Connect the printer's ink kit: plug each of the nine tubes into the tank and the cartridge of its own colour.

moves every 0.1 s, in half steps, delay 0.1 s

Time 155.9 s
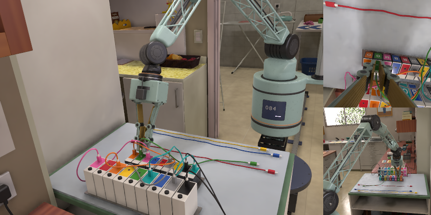C522 R477624469482592466588499452010e565473554

R499530498505500497500
R499530498
R499532498
R500518500502500499500
R500502500502500499500
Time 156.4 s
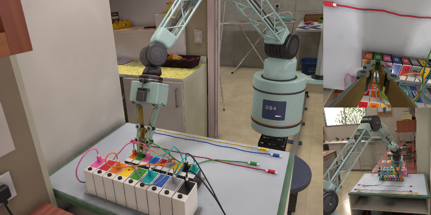C522 R477626469482592466588499452010e564474554

R500498500
hold
hold
hold
hold
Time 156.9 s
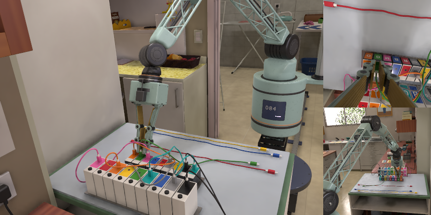C522 R477626469483593467588499452010e564474554

hold
R500498500502502500510
R500498500498500501506
hold
hold
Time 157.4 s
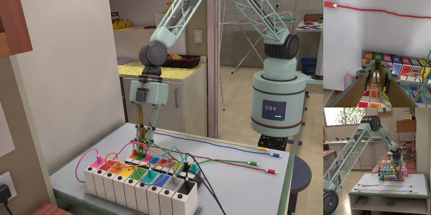C522 R477625469482593467587499451016e565474553

R501494502
R504478507
R509456515
R513438522
R516422529501502496500
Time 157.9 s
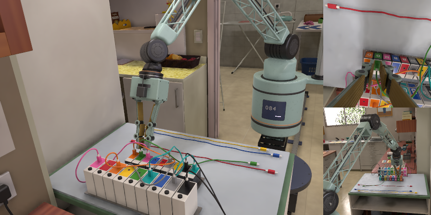C522 R478621470482592466588499452016e567470556

R518406533504504493500
R523406532506508485500
R531416526510514478500
R536436519512518470500
R547452510513520466500
